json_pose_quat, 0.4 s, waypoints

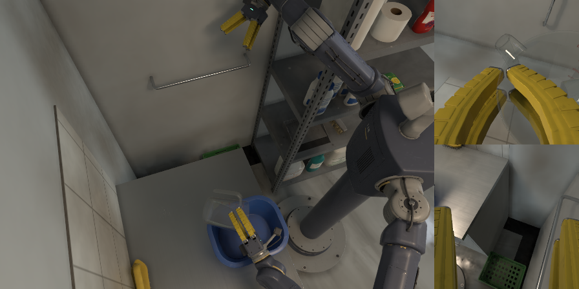R 599 -406 445, 59 58 -56, 65 -75 -9, 110. L 572 232 254, 53 -83 18, -17 -31 -93, 2. Camera 629 563 1297, 1 -50 -87, -100 -5 1
{"right": {"position": [0.599, -0.406, 0.445], "rotation": [0.201, -0.836, -0.288, -0.423], "gripper": 0.110}, "left": {"position": [0.572, 0.232, 0.254], "rotation": [0.097, -0.277, 0.579, -0.761], "gripper": 0.002}}

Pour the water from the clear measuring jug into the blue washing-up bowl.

{"left": {"position": [0.546, 0.238, 0.268], "rotation": [0.155, -0.189, 0.540, -0.806], "gripper": 0.000}}
